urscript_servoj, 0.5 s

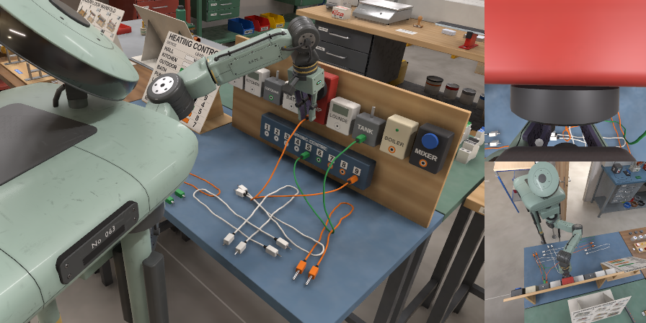R joints -24 113 69 75 -97 -101 -37, 802 -181 1066, 29 -9 -95, -32 -95 -1, 14. Torso joints 571. Base. Camera -258 -466 1558, 78 35 -52, 44 -90 5
servoj([-0.4178, 1.9708, 1.2128, 1.3092, -1.6934, -1.7595, -0.6426])
rq_move(226)
set_torso([0.571])
set_base([0.000, 0.000, 0.0000])

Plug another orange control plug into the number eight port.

servoj([-0.4178, 1.9709, 1.2127, 1.3116, -1.6940, -1.7595, -0.6451])
rq_move(200)
set_base([0.000, 0.000, 0.0001])
